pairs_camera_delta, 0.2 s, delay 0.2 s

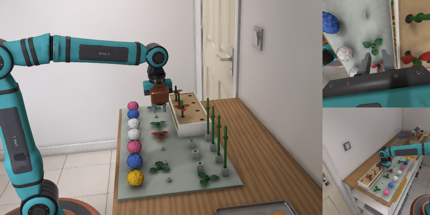R -8 8 1285, 6 92 39, 99 -10 7, 30. Camera 595, -7 -92 -39

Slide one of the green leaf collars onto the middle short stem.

position x=-5 y=+24 z=+11 rotation rx=+0.1 ry=+0.0 rz=+0.1
